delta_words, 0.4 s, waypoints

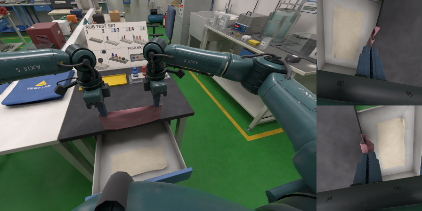R -8 360 388, 0 100 -3, 26 -3 -97, 2. L -205 360 338, 2 100 -3, -25 3 97, 2. Base. Camera 1280, 0 69 72, 100 0 0

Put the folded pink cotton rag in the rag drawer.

R left 4 down 117 near 29 tipnear 2 close 2 L left 3 down 118 near 29 tipnear 2 close 2 B500500500
